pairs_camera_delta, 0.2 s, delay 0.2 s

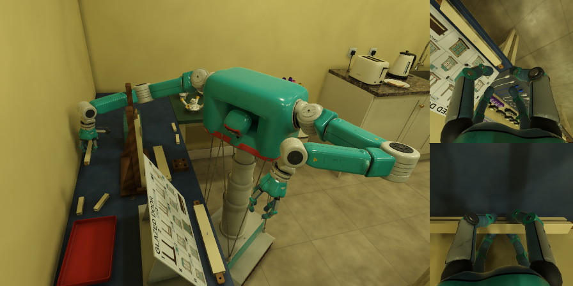R -623 31 1262, -19 83 52, -48 38 -79, 24, tips 0 -18 122, 20 0 122, 0 19 122, -19 0 122. L 141 206 798, -37 84 40, 85 12 52, 42, tips 0 27 123, 27 0 123, 0 -28 123, -28 0 123. Base. Camera 1585, 7 -83 -55

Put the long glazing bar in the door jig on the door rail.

R: position x=+8 y=-30 z=-17 rotation rx=-0.4 ry=+0.2 rz=+0.4 grip=-15 thumb thumb_x=+0 thumb_y=+22 thumb_z=-14 index index_x=-33 index_y=+0 index_z=-23 middle middle_x=+0 middle_y=-33 middle_z=-24 ring ring_x=+32 ring_y=+0 ring_z=-24 | L: position x=+0 y=+0 z=+0 grip=-1 thumb thumb_x=+0 thumb_y=+0 thumb_z=+0 index index_x=+0 index_y=+0 index_z=+0 middle middle_x=+0 middle_y=-1 middle_z=+0 ring ring_x=-1 ring_y=+0 ring_z=+0 | base forward=+0 left=+0 turn_left=+0.0
